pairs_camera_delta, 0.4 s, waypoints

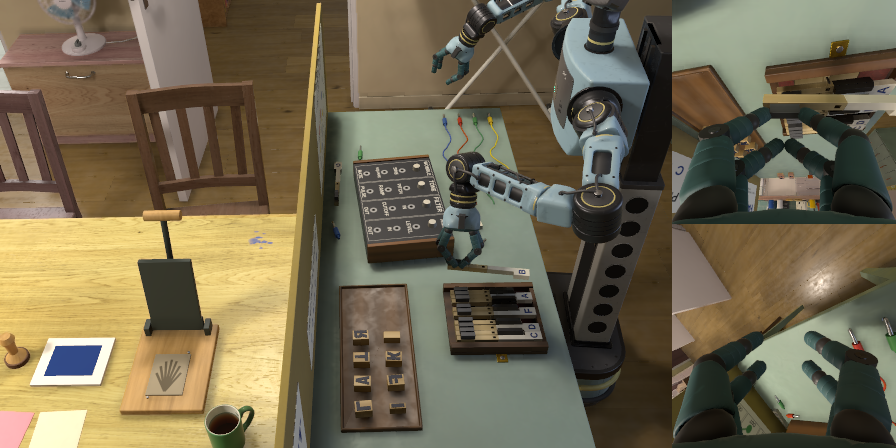R 344 -478 2193, -38 56 73, 74 66 -12, 42, tips 19 -29 131, 19 29 131, -19 29 131, -19 -29 131. L 282 86 1596, -3 96 28, 98 8 -16, 26, tips 19 22 130, 19 -21 131, -19 -7 127, -19 8 127. Base. Camera 1264, -4 -74 -67

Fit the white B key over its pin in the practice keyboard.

R: position x=+0 y=+0 z=+1 grip=+1 index index_x=+0 index_y=+1 index_z=+0 middle middle_x=+0 middle_y=+0 middle_z=+0 ring ring_x=+0 ring_y=+0 ring_z=+0 | L: position x=+9 y=+34 z=+2 rotation rx=-0.4 ry=-6.3 rz=-5.7 grip=-15 thumb thumb_x=+0 thumb_y=-9 thumb_z=-3 index index_x=+0 index_y=+14 index_z=-5 middle middle_x=+0 middle_y=+1 middle_z=+0 ring ring_x=+0 ring_y=-1 ring_z=+0 | base forward=+0 left=+0 turn_left=+0.0
